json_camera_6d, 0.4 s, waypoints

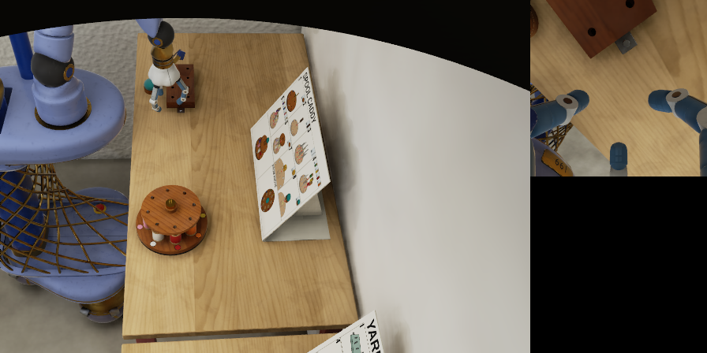R -303 -234 1984, -6 63 77, 51 69 -52, 62, tips 0 -39 147, 34 20 146, -34 20 146. Base. Camera 1512, 7 -62 -78
{"arm": {"position": [-0.303, -0.234, 1.984], "rotation": [0.855, -0.366, 0.367, 0.514, 0.685, -0.516], "gripper": 0.062, "thumb": [0.000, -0.039, 0.147], "index": [0.034, 0.020, 0.146], "middle": [-0.034, 0.020, 0.146]}, "base": [0.000, 0.000, 0.000]}

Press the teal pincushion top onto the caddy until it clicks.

{"arm": {"position": [-0.323, -0.266, 2.018], "rotation": [0.545, -0.627, 0.556, 0.835, 0.464, -0.295], "gripper": 0.062, "thumb": [0.000, -0.039, 0.147], "index": [0.033, 0.020, 0.147], "middle": [-0.034, 0.019, 0.147]}, "base": [0.000, 0.000, 0.000]}
